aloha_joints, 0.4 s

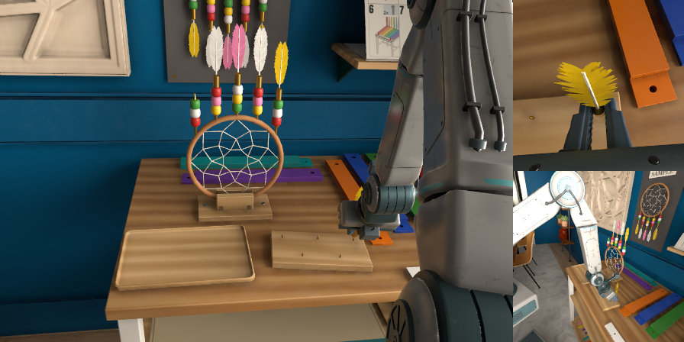R joints 43 47 -2 121 -13 -26 5, 455 -383 50, 50 -35 -79, -57 -82 0, 12. Torso joints 525. Base. Camera -22 242 590, 71 -52 -48, -56 -82 5
[0.743, 0.817, -0.033, 2.117, -0.230, -0.455, 0.086, 0.11, 0.525, 0.000, 0.000, 0.000]

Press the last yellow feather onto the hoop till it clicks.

[0.593, 0.646, -0.060, 2.133, -0.140, -0.292, 0.107, 0.00, 0.525, 0.000, 0.000, 0.000]
